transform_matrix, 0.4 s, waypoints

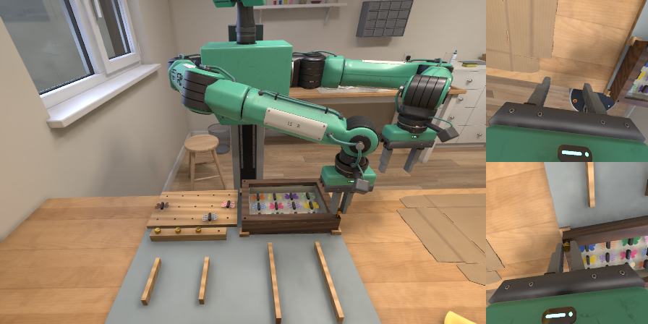R 581 232 100, 0 0 -100, 0 -100 0, 13. L 489 409 162, 0 0 -100, 0 -100 0, 60. Base. Camera 1024 -4 528, -85 -2 -53, 0 100 -3
right matrix: 1.000 0.003 -0.002 0.581 0.003 -1.000 -0.001 0.232 -0.002 0.001 -1.000 0.100; gripper: 0.013
left matrix: 1.000 0.005 -0.003 0.489 0.005 -1.000 0.003 0.409 -0.003 -0.003 -1.000 0.162; gripper: 0.060
base: 0.000 0.000 0.000

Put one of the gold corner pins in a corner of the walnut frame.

right matrix: 1.000 0.003 -0.001 0.581 0.003 -1.000 -0.001 0.232 -0.001 0.001 -1.000 0.081; gripper: 0.000
left matrix: 1.000 0.005 -0.003 0.488 0.005 -1.000 0.003 0.409 -0.003 -0.003 -1.000 0.162
